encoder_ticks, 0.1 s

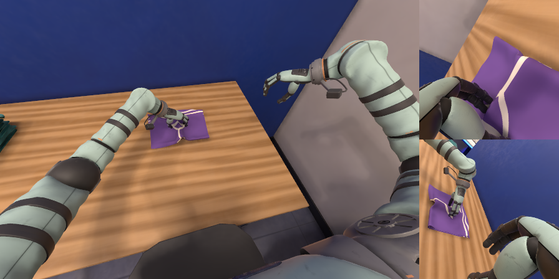R joints 24 74 8 107 124 -81 0, 484 -343 1040, 17 17 -97, 67 71 24, 38, tips 13 14 105, 18 65 105, 3 65 105. L joints 68 13 -35 50 92 -78 -41, 616 -17 834, 19 0 -98, -1 100 0, 49, tips 12 -9 105, 18 -74 105, 3 -68 105. Torso joints 224. Base. Head -15 45. Camera 148 -23 1339, 57 -18 -80, -26 -97 4
2321,2894,2136,3264,3455,1131,2045,38,13,14,105,18,65,105,3,65,105,2826,2200,1649,2619,3092,1162,1579,49,12,-9,105,18,-74,105,3,-68,105,224,0,0,2048,1877,2560

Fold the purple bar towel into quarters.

2322,2894,2135,3263,3455,1131,2045,38,13,14,105,18,65,105,3,65,105,2824,2201,1649,2618,3092,1163,1575,48,13,-9,105,18,-73,105,3,-69,105,224,0,0,2048,1878,2560
